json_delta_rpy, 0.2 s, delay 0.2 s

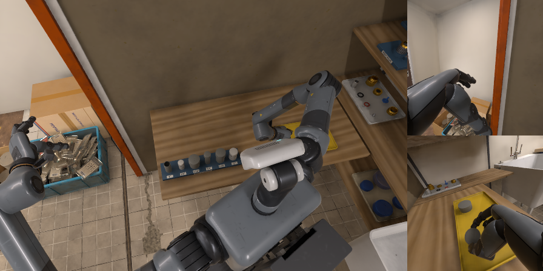R 325 -509 56, 42 -57 -70, -87 -48 -13, 17, tips 12 23 123, 26 69 124, 6 44 68, -13 40 60. L 566 371 571, 51 -53 -67, -86 -37 -36, 96, tips 17 13 122, 29 -106 123, 6 -107 125, -18 -107 121. Camera -19 228 1208, 42 -29 -86, -59 -80 -2

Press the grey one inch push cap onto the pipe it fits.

{"right": {"position": {"x": 10.9, "y": 36.4, "z": 19.4}, "rotation": {"roll": -1.3, "pitch": -0.9, "yaw": 5.3}, "grip": 0.02, "ring": {"ring_x": -0.1, "ring_y": 0.9, "ring_z": -1.3}}, "left": {"position": {"x": -0.1, "y": 0.1, "z": 0.0}}}
